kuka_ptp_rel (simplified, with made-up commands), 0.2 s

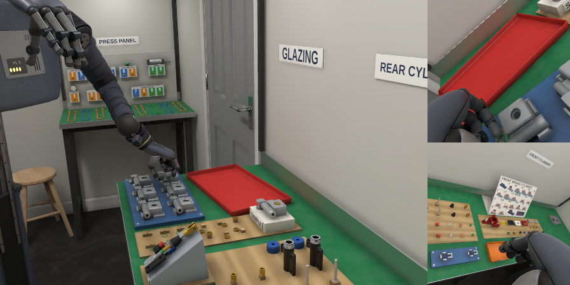R joints 98 59 -66 126 78 -97 63, 460 -217 511, 0 0 -100, 100 0 0, 96, tips 15 -12 123, 21 106 124, 4 106 125, -13 107 122, -28 104 102. L joints -35 51 -17 125 -13 -69 93, 290 361 58, 2 1 -100, -77 -64 -2, 1, tips 17 -34 106, 19 -56 108, 7 -43 72, -10 -41 64, -22 -39 58. Torso joints 874. Base. Camera 1046 -775 566, -43 86 -27, 90 44 -3

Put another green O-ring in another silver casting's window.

R: PTP_REL {A1 -0.06, A2 -0.04, A3 -0.05, A4 0.07, A5 -0.09, A6 0.02, A7 0.09}
L: PTP_REL {A1 -9.24, A2 6.66, A3 6.27, A4 -2.69, A5 0.88, A6 7.86, A7 7.08}
L: GRIP(0.4)
